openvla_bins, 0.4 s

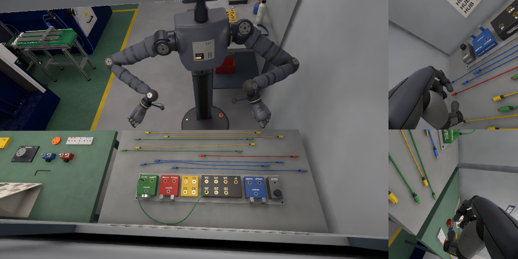R -391 -53 1107, -72 25 64, -11 88 -47, 10, tips 18 29 107, 17 65 108, 6 43 74, -10 41 65, -22 39 60. L 369 -31 970, 37 53 76, -23 -74 63, 10, tips 18 -29 106, 17 -65 108, 7 -43 74, -10 -40 66, -21 -39 59. Base. Camera 1053, -8 -49 -87

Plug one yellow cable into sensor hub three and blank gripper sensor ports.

160 138 128 125 125 115 28 128 128 128 128 128 128 128 128 128 128 128 128 128 128 128 128 128 128 128 128 128 28 128 128 128 128 128 128 128 128 128 128 128 128 128 128 128 128 128 128
